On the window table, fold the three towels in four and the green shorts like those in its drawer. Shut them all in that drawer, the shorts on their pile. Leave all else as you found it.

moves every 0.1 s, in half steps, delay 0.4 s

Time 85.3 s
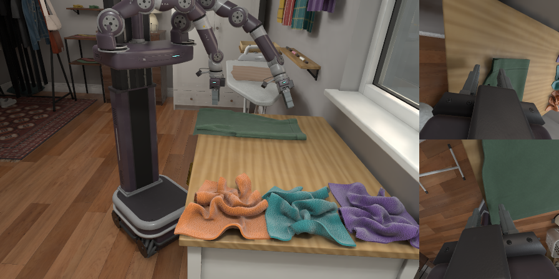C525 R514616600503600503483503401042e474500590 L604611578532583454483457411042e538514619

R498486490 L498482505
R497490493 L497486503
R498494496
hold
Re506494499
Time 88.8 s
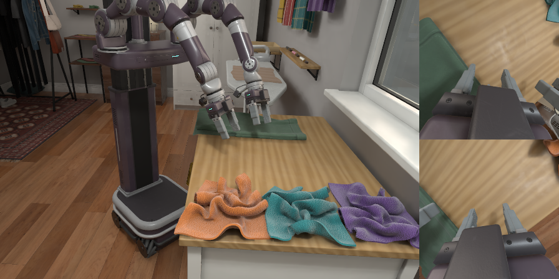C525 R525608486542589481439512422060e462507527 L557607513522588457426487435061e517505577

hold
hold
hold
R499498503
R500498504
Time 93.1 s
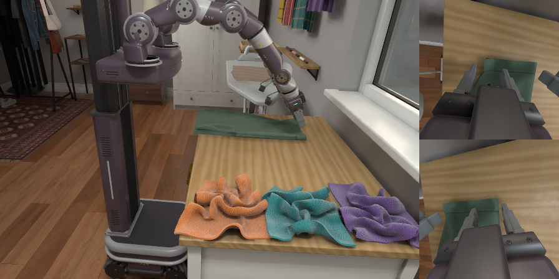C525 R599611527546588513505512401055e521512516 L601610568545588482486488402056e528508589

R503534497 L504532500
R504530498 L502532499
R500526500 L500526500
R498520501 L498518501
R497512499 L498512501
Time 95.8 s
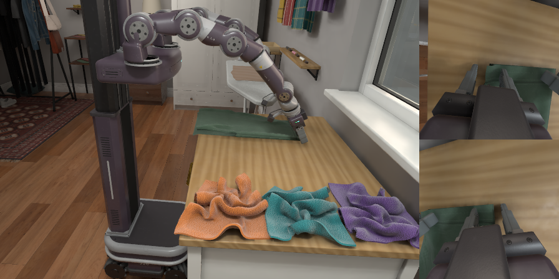C525 R603627525547587512504512401052e523531515 L605626567545587483485488402051e531527589

R498502510502500499491 L497504493500500500491
R496502511 L496502491
R496502511500500500490 L494504492501500502490
R497502512 L496504491
R496502511498500501491 L494504492500500500491
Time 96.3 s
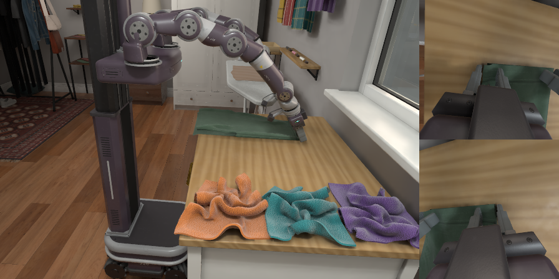C525 R604627526546588513504512401027e523532515 L605626565545587482485488402027e531527588

R496502511 L494504492
R498504510500500500495 L496504491
R497502508500500500495 L496504491
R496504506
hold
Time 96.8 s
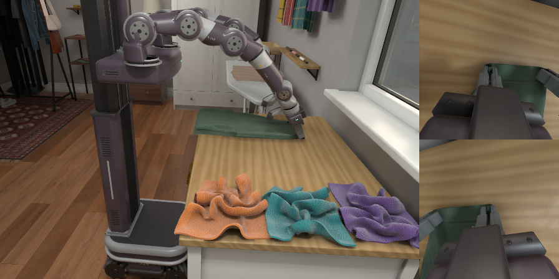C525 R603627529547588512504512401010e523531517 L605626563545587482486488402008e531526586

hold
hold
R494496502498498501500 L495496498502504499500
R490486502495496498500 L493488499506506498500
R487474501491494495500 L490478502509508496500
R486462497489492494500 L488464503508510494500
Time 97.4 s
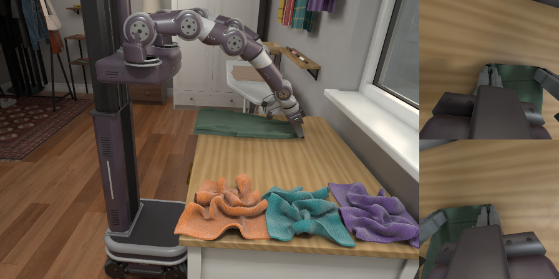C525 R603626530547587512504512401007e523531518 L605626562545587482485488402008e531526585

R481454497489492494500 L484458503508512494500
R480454498491494493500 L482456503509510492500
R480456498495496493500 L478456505507508491500
R478456501499496492500 L477454503503506492500
R476456499501498491500e494448501 L477454503501504491495e492476501
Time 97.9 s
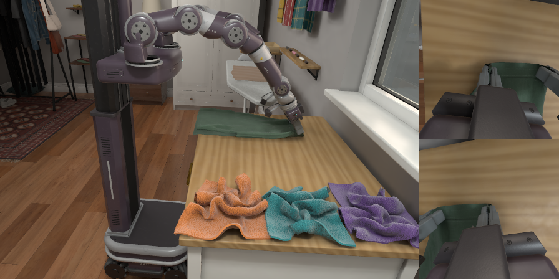C525 R602622530549587509509505401006e523523519 L603622562547587484479494402007e530520584

R476458499501500491500e496470502 L476456504498502490500e483458505
R474458500501500491500 L471456504496502491500
R474458500502498488500 L470458502496500491500
R471460499501498487500 L472460501497500488500
R471462499501500487500 L472460501496502486500
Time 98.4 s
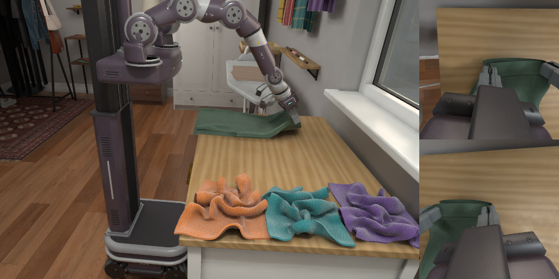C525 R596610530555583507513500401006e521507520 L598610563553583485472500404006e527506584

R470462500503500486500 L470460500496502486500
R470464500503498486500 L468464501496502485500
R470470502503498486500 L470468502496500486500
R475474502502500488500 L474472500497500488500
R483480501501500491500 L480480500498502490500
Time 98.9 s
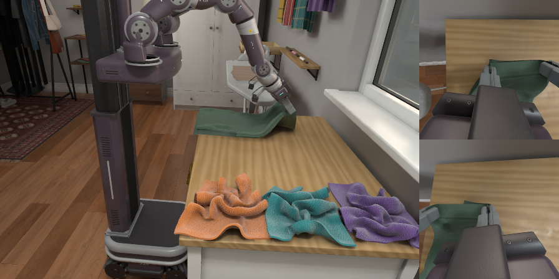C525 R589599530564576509514500401006e515496520 L591598563562576481471500404004e521494585

R487486499501500493500 L487486499497502493500
L494492501
R497496499
hold
hold
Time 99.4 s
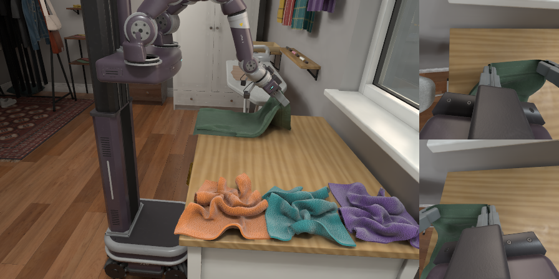C525 R582591531573568511515500401006e510489520 L583590564570568478470500405004e517487585

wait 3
B499500500
B492500500
B481499500
R492494501 B468498500
B458498500
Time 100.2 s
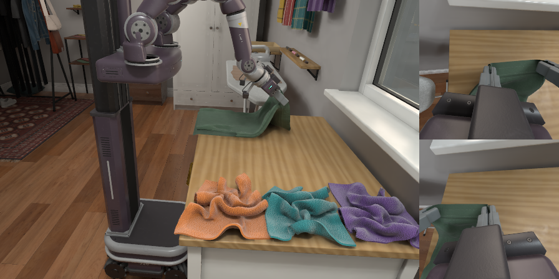C525 R581591530574567511515500401006e510489520 L583590564571567477470500405004e516487585

B449498500
B442498500
B438497500
B437497500
B437497500
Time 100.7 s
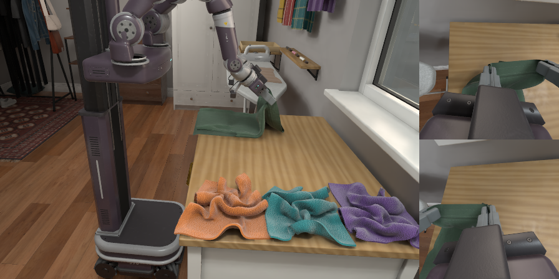C525 R566590531574567511515500401006e497488520 L567590564571567477470500405004e503486586

B439498500
L498498501 B445498500
B453498500
B462498500
B472499500
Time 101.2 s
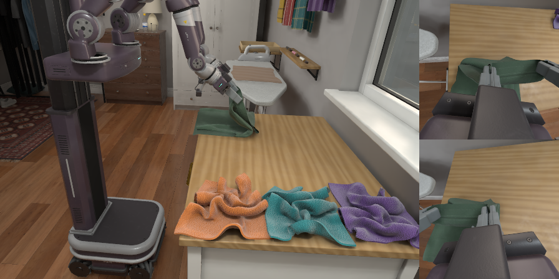C525 R532590533574567511515500401006e463489522 L533590566571567477470500405004e470487587

B484499500
hold
hold
hold
hold
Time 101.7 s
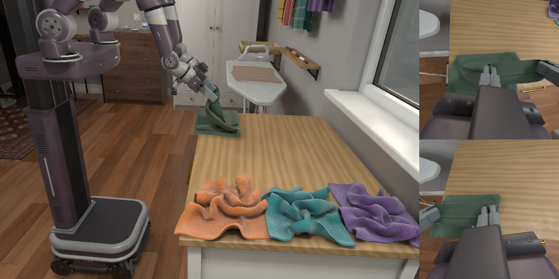C525 R510590534574567511515500401006e439489523 L511589567571567477470500405004e446487588

hold
hold
hold
hold
hold
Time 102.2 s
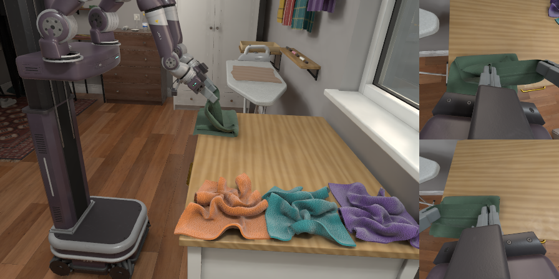C525 R510591534574567511515500401006e438489523 L512590567571567477470500405004e445487588

hold
hold
R492502501500500496500 L491502499498500496500
R486508502501500491500 L487508499499500492500
R479512502502498488500 L480512500496502486500
